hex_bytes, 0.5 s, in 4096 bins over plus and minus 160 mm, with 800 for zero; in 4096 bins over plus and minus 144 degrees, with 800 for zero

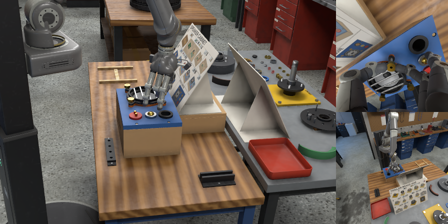R 14 701 1473, -2 100 2, -41 1 -91, 18, tips 0 -24 158, 30 94 177, 0 18 160, -30 95 176. Base. Camera 1694, 2 47 88, 100 -5 0

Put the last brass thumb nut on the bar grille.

80C7EF85D8067F8808FA0800800800800800800800800800800800800800800800
